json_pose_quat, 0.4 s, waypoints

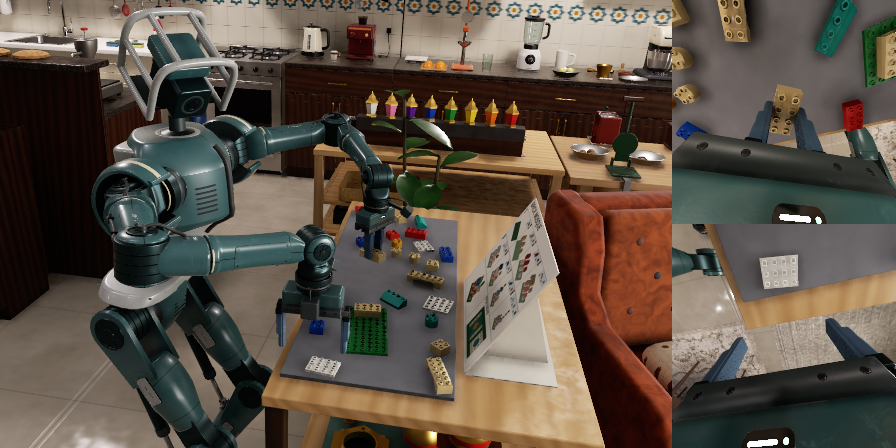R 462 -275 120, 0 0 -100, 99 14 0, 110. L 462 206 100, -1 0 -100, -39 -92 0, 30. Base. Camera 790 -1253 811, -26 88 -39, 95 30 3
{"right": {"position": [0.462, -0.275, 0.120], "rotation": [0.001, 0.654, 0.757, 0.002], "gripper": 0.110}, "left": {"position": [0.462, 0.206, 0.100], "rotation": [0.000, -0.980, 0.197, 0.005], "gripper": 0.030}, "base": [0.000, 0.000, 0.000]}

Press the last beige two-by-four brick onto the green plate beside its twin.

{"left": {"position": [0.492, 0.061, 0.091], "rotation": [0.000, -1.000, 0.006, 0.003], "gripper": 0.019}}
